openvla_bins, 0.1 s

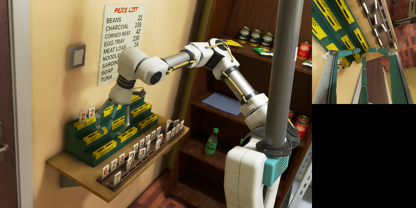R -175 97 1043, -36 80 49, -1 52 -86, 28, tips 0 -20 200, 18 10 199, -17 10 200. Base. Camera 711, 17 -89 -43

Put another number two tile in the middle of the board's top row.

130 142 129 128 129 127 41 128 128 128 128 128 128 128 128 128 128 128 128
